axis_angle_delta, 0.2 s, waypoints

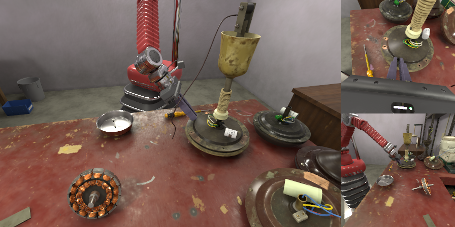R 479 536 77, -23 62 -75, 94 35 0, 9. Camera 1030 728 479, -73 -39 -57, -50 87 4

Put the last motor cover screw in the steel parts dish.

position: 0.0 0.0 1.6; rotation: 0.00 -0.86 0.52 0.3; gripper: 0.7
